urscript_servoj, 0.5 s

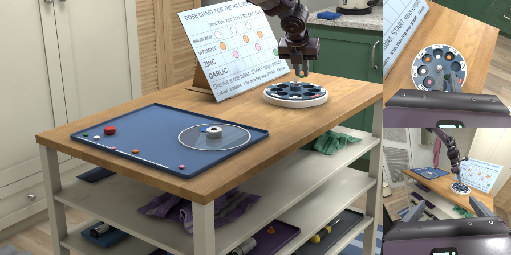R joints -8 48 -5 92 -75 34 165, 356 -198 184, 9 97 -23, 96 -2 28, 110. L joints 46 59 -80 102 -30 -31 -88, 502 195 97, 50 -17 -85, -29 -96 2, 14. Torso joints 893. Base. Camera -1182 374 564, 93 9 -36, 8 -100 -4
servoj([-0.1310, 0.8426, -0.0929, 1.6079, -1.3117, 0.5944, 2.8782]) # right
rq_move(0) # right
servoj([0.8057, 1.0215, -1.3977, 1.7830, -0.5166, -0.5350, -1.5444]) # left
rq_move(223) # left
set_torso([0.893])
set_base([0.000, 0.000, 0.0000])

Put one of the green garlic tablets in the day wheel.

servoj([-0.1338, 0.8422, -0.0911, 1.6112, -1.3107, 0.5934, 2.8790]) # right
servoj([0.7897, 0.8657, -1.4638, 1.5853, -0.3522, -0.4324, -1.7811]) # left
rq_move(232) # left
set_base([0.000, 0.000, -0.0001])
